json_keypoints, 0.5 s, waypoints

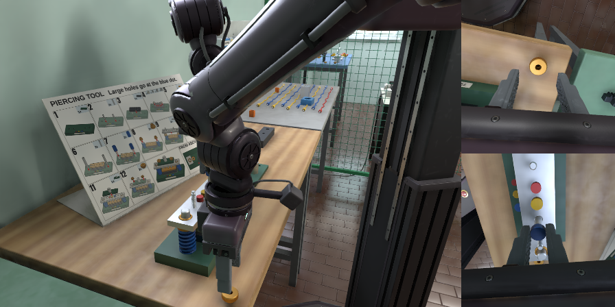R 349 -20 144, 0 0 -100, 85 -53 0, 19. L 348 180 58, 0 0 -100, 43 90 0, 48. Base. Camera 422 571 427, -17 -90 -39, -98 19 0
{"right": {"points": [349.3, -20.4, 264.4, 332.9, -10.1, 144.4, 365.8, -30.4, 144.4]}, "left": {"points": [347.8, 180.0, 178.3, 362.3, 210.9, 58.3, 333.0, 149.6, 58.2]}, "base": [0.0, 0.0, 0.000]}

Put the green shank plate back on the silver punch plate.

{"right": {"points": [349.7, -20.3, 234.2, 341.1, -14.9, 114.2, 358.4, -25.6, 114.2]}, "left": {"points": [347.0, 180.1, 135.2, 353.5, 192.8, 15.2, 341.6, 167.5, 15.1]}, "base": [-0.1, 0.0, 0.000]}
